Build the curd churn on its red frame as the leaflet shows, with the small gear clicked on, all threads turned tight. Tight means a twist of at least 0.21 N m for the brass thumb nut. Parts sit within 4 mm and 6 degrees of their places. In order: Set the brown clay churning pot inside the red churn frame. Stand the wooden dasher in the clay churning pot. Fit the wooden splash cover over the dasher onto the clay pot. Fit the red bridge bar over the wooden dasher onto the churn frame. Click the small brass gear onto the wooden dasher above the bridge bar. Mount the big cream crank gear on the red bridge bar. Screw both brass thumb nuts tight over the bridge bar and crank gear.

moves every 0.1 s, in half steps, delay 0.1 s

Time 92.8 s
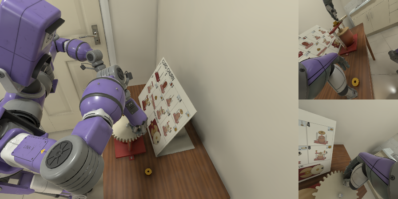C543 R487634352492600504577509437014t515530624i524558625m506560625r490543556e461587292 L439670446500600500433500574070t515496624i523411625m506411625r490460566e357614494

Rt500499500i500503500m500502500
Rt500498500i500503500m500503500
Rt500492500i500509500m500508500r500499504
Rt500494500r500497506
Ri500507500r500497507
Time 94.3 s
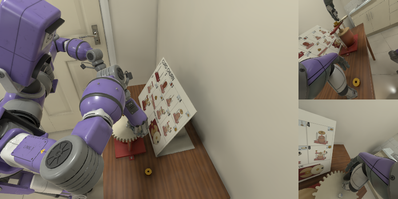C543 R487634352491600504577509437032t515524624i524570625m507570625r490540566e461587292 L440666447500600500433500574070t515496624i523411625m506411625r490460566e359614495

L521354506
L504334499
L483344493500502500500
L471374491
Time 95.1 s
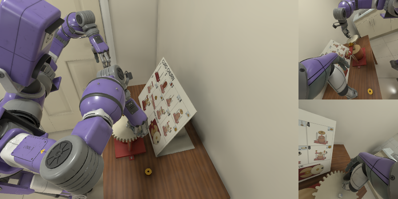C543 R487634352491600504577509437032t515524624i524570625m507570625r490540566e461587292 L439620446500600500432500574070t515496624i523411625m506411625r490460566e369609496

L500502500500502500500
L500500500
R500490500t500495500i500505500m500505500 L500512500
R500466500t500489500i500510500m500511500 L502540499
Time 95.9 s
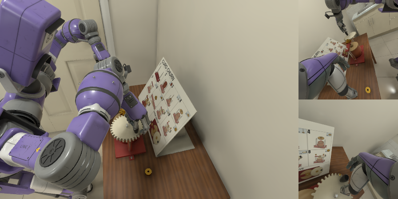C543 R487624352492600504580508441064t515507624i524587625m507587625r490540566e459583290 L439636447500600500434500575070t515496624i523411625m506411625r490460566e361612495

R500500464499428498500e460524420 L500614500499502498500e473516494
R501514460499418498500e454546408 L499610498
R506528462499416498500e451558411 L499600498
R513546464501412497500e444568416 L497582499500496500500
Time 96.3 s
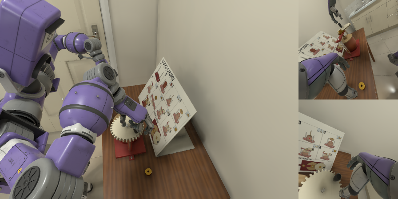C543 R487624345493600500598507481070t515504624i524589625m507589625r490540566e452588277 L439657446500600500435500576070t515496624i523411625m506411625r490460566e357614495

R519560468501414497500e443568426 L497552499500494500500
R521572470501414497500e447562442 L497524499
R525578473504414499500 L500506500
R524580477504414499500
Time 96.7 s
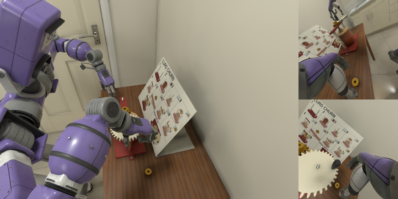C543 R491636338496600496590505543070t515504624i524589625m507589625r490540566e441602262 L439670446500600500433500574070t515496624i523411625m506411625r490460566e357615494

R521578482504414499500
R518576485504416499500
R515576489504414499500
R514576491504412501500
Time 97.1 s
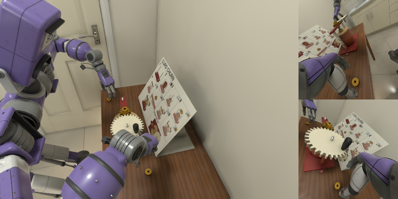C543 R496653334499600497547503588070t515504624i524589625m507589625r490540566e438610259 L439670446500600500433500574070t515496624i523411625m506411625r490460566e357615494

R511568494504418501500e545518533
R509558497502430499500
R506538498502452499500
R502520499500474500500
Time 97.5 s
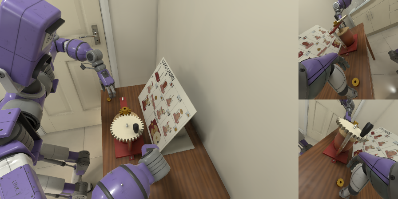C543 R498667333500600499490501599070t515504624i524589625m507589625r490540566e446615265 L439670446500600500433500574070t515496624i523411625m506411625r490460566e357615494

hold
hold
R499518498500502500500t500502500i500497500m500498500 L501520502t500498500i500502500m500502500
R501536497t500508500i500492500m500493500 L501538502t500492500i500508500m500507500
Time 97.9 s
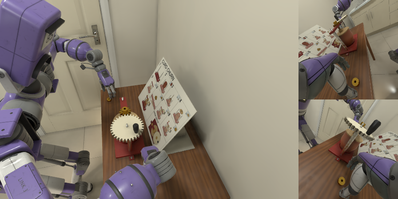C543 R498670333500600500479500598070t515504624i524589625m507589625r490540566e449616267 L439670446500600500433500574070t515496624i523411625m506411625r490460566e357615494

R502544499t500513500i500487500m500488500 L501544502t500487500i500512500m500512500
R501542502t500512500i500487500m500488500 L501542502t500488500i500512500m500512500
R498534501t500511500i500488500m500488500 L500534500t500489500i500512500m500512500
R500522500t500510500i500488500m500488500 L500522500t500491500i500512500m500512500
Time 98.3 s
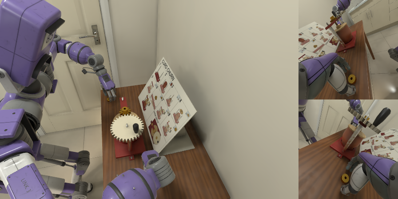C543 R498678333499600500479500598047t515515624i524577625m507578625r490540566e449619267 L439678447500600500433500574047t515485624i523422625m506422625r490460566e358615495

R500512500t500509500i500489500m500488500 L500510500t500491500i500512500m500512500
Rt500510500i500495500 Lt500490500i500510500m500510500
Rt500509500i500495500m500494500 Lt500490500i500505500m500505500
Rt500502499i499499500m500498499 Lt500498499i500502499m500501499
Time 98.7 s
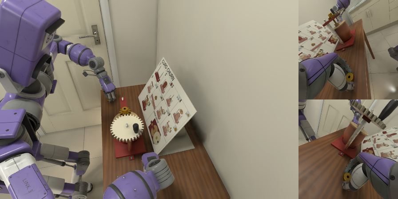C543 R498681333500600500479500598023t515526625i524564625m507565626r490540566e449620268 L439681447500600500433500574022t515474625i524436626m506437626r490460566e359615495

Rt501510497i499495499m499494497r500500498 Lt501490497i499505498m500504498r500500498
Rt502518494i498491497m499490495r500500497 Lt502483494i498510497m500509496r500500497
R500496500t502519494 L502496499t502480494i498510497m500509496
R499472496500496500500t501521494i499489497m500488496r500500497 L503474497t502480494i498513497m500511496r500500497
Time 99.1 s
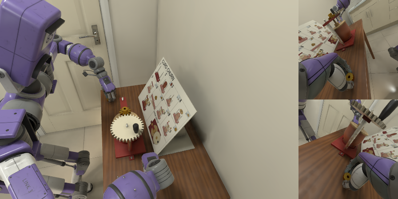C543 R498681333500600500479500598020t516528624i523563625m506563625r490540564e449620268 L439681447500600500433500574020t515472624i524436625m506437625r490460563e359615495

R496444493500488500500t500514496i499492497m500491497r500500497e499476498 L510448492500498500500i498513496r500500497
R485422482500466500500e503470501 L528430478500496500500
R475408470500442500500t500515496r500500497e511470509 L549422462500492500500t502479493m499510496r500500497
R468404467500426500500i499492498e515470514 L558422453500488500500
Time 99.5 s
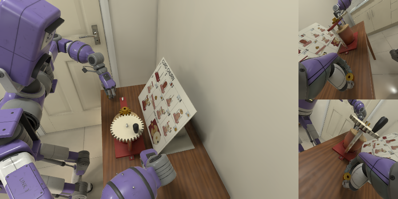C543 R496669330500600500463500593020t516527624i524562625m506563625r490540561e449615268 L443670443500600500431500573019t515473624i523437626m507438625r490460560e364615496

R461402473500420500500t501518495m500490496r500501497e517468518 L559422450500482500500
R456404489499424503500t501520494i499490498e518468521 L556424447500474500500r500499498
R451406506499430503500t501521494i498490497m500489496r500501498e521466525 L555424443500464500500
R449412524499438503500t501521493r500501499 L550426441500454500500
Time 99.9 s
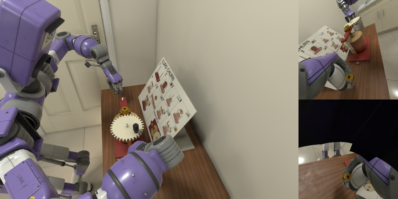C543 R489650325501600500423500564020t515528624i524562625m506563625r490541558e452610270 L454655434500600500423500564019t515472624i523437626m506438625r490459558e378612496

R446414539498440501500r500501499 L546424436500444500500r500499499
R447428556498444501500 L538430432500432500500e616442461
R452438569499442503500e533450561 L533436428499422498500e623424439
R461452583501434502500e533426580 L525446424499416498500e626418417
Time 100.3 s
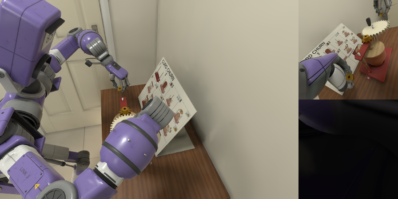C543 R478633333501600500403501525019t515528624i524562626m507563626r490542556e457603278 L464640421499600500404499529019t515472624i523437626m506438625r490458556e401604491

R473466589501428502500e527408599 L517460427500416500500e620422398
R497486584501424502500e514402611 L513480439500430500500e593438401
R516502571500422500500e501406614 L509494451501446497500
R527512550500432500500e494430599 L503500472499470498500
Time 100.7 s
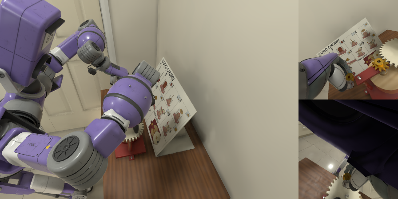C543 R472626351500600500404500473019t515528624i524562626m507563626r490542556e463585298 L468631405499600500404499471019t515472624i523437626m506438625r490458556e426588472

R532514531500448500500e493458574 L501500489500490500500
R522510516502470499500e496480539
hold
Rt501517495i498491497m499490496r500501499
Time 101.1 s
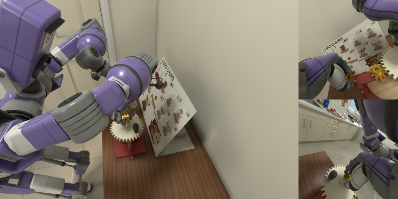C543 R478628359499600500422499438019t515528624i524562626m507563626r490542556e462574315 L469631402500600500409500458019t515472624i523437626m506438625r490458556e430585465

Rt501514496i499493497m499491496
R500500500499500498500 L500502500
R501508502 L500508500
R499516503m500492497 L499516498
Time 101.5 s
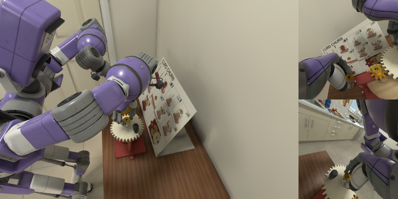C543 R478628359500600500422500438020t515527624i524562625m506563625r490543555e462574314 L469631402500600500409500458019t515472624i523437626m506438625r490458556e430585465

R499520503 L499520498
R500518500 L500518500
R500510500 L500510500
Rt501516496
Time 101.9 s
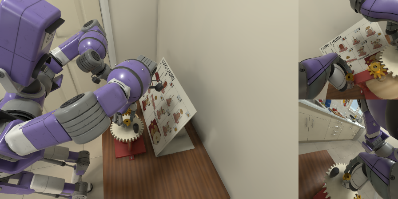C543 R478632359500600500422500438020t515527624i524562625m506563626r490543555e463576314 L468635402500600500409500459019t515472624i523437626m506438625r490458556e431587465

Rt501514496i498493498
hold
R502502499
R502508499 L500506500
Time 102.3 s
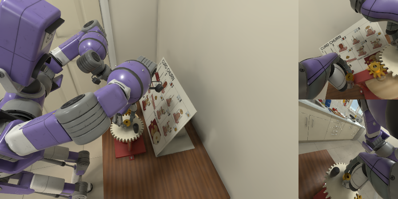C543 R478632359500600500422500438020t515527624i524562625m506563626r490543555e463576314 L468635401500600500409500459019t515472624i523437626m506438625r490458556e431587465

R500512500 L500512500t503479494r500499499
R500510500t501516496i499491498m500490496 L500510500
L500504500
Rt501519494i499491497
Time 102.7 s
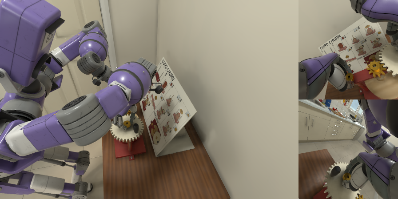C543 R478634359500600500422500438020t515528624i524562625m506563626r490543555e463577314 L469637401500600500409500458019t515472624i523437625m506438625r490457556e432588465

Rt501521493i498490496m499489495
Rt502525492i498488496m499487494r500500501 Lt504475491i498514495m500511495
R502500499500502500500t503533487i497484494m499482492 L500502500500502500500t505468487i498518493m499515493
R502500499500504500500t503534485i497483493m499482491 L500502500500504500500t505467486m499516493
R502502499500510500500t504535485i497482493m499481491 L500502500500510500500t504466486i497519493
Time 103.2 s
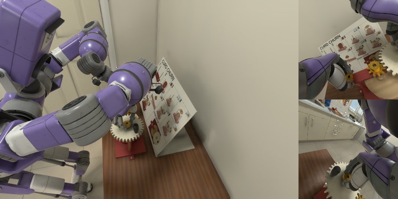C543 R478634359500600500421500439019t515528624i524561625m507563625r490543556e463577314 L468637401500600500409500459018t516472624i525438625m506439625r490457555e432588466

R502500499500518500500e496496495 L500502500500518500500t504467486
R500500500502532499500t504531488i497485494m499482492r500500499 L500502500500532500500t504468487i496518493m500514493
R500500500502548499500t505532487i496485494e503516472 L502502499499550503500t503470488i496517493m500513494
R500502500500578500500t505530489i496486495m499483492e506532449 L502502499499578503500t503472489i496517494m500512494
